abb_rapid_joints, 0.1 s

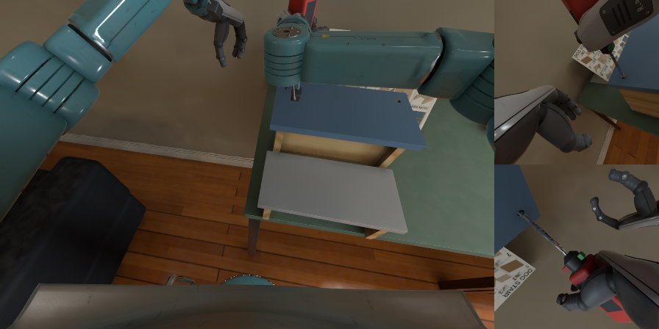R joints 98 20 -96 97 5 -92 6, 642 -141 1180, 61 -79 -5, 79 62 -3, 1, tips 25 21 126, 20 41 105, 5 34 94. L joints 89 11 -58 58 64 -74 2, 651 51 1097, 0 0 -100, -80 61 0, 40, tips 15 -19 124, 21 -74 125, 4 -75 125. Torso joints 328. Base. Camera 130 1 1372, 56 1 -83, 2 -100 0
T_ROB_R: MoveAbsJ [98.1,19.8,-95.8,96.9,4.7,-91.7,6.1], vmax, fine, tool0;
T_ROB_R: g_MoveTo 0.9;
T_ROB_R: Set_thumb [25.1,21.5,125.6];
T_ROB_R: Set_index [20.4,40.6,105.1];
T_ROB_R: Set_middle [5.1,34.3,93.9];
T_ROB_L: MoveAbsJ [88.7,11.3,-58.0,57.7,64.4,-73.9,2.5], vmax, fine, tool0;
T_ROB_L: g_MoveTo 40.4;
T_ROB_L: Set_thumb [14.8,-19.0,124.3];
T_ROB_L: Set_index [21.2,-74.2,125.2];
T_ROB_L: Set_middle [4.0,-74.5,125.1];
Set_torso [328.2];
Set_base [0.0,0.0,0.0];

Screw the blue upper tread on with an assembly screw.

T_ROB_R: MoveAbsJ [96.9,18.3,-97.4,95.2,3.8,-93.1,6.6], vmax, fine, tool0;
T_ROB_R: g_MoveTo 0.0;
T_ROB_R: Set_thumb [27.7,28.2,125.2];
T_ROB_R: Set_index [19.3,31.1,97.7];
T_ROB_R: Set_middle [5.2,26.7,76.9];
T_ROB_L: MoveAbsJ [88.9,10.9,-58.0,56.8,64.6,-73.8,2.0], vmax, fine, tool0;
T_ROB_L: Set_thumb [14.9,-18.9,124.3];
